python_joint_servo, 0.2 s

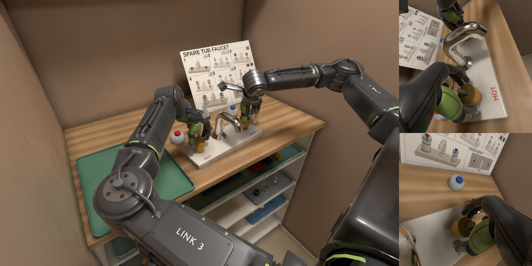R joints 103 45 -99 104 65 -103 112, 515 -270 64, 0 0 -100, 55 -83 0, 55, tips 15 12 124, 24 82 125, 6 82 125, -10 41 66, -22 39 60. L joints 90 16 -80 71 103 -66 -27, 537 -41 68, -1 0 -100, -18 98 0, 54, tips 15 -13 124, 24 -81 125, 6 -81 125, -10 -41 66, -21 -39 59. Torso joints 307. Base. Camera 111 354 505, 60 -56 -57, -69 -72 -1
right.servo_j([1.802, 0.788, -1.723, 1.822, 1.136, -1.801, 1.947])
right.gripper.move(0.055)
right.move_thumb(0.015, 0.012, 0.124)
right.move_index(0.024, 0.082, 0.125)
right.move_middle(0.006, 0.082, 0.125)
right.move_ring(-0.010, 0.041, 0.066)
right.move_little(-0.022, 0.039, 0.060)
left.servo_j([1.571, 0.284, -1.398, 1.244, 1.802, -1.157, -0.474])
left.gripper.move(0.054)
left.move_thumb(0.015, -0.013, 0.124)
left.move_index(0.024, -0.081, 0.125)
left.move_middle(0.006, -0.081, 0.125)
left.move_ring(-0.010, -0.041, 0.066)
left.move_little(-0.021, -0.039, 0.059)
torso.move(0.307)
base.move(0.000, 0.000, 0.000)

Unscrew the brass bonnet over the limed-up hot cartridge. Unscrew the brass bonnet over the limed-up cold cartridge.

right.servo_j([1.890, 0.648, -1.873, 1.654, 1.335, -1.891, 2.272])
right.move_ring(-0.010, 0.041, 0.065)
right.move_little(-0.021, 0.039, 0.059)
left.servo_j([1.560, 0.155, -1.341, 0.960, 1.972, -1.390, -0.991])
left.move_thumb(0.015, -0.012, 0.124)
left.move_middle(0.006, -0.082, 0.125)
left.move_little(-0.021, -0.038, 0.059)
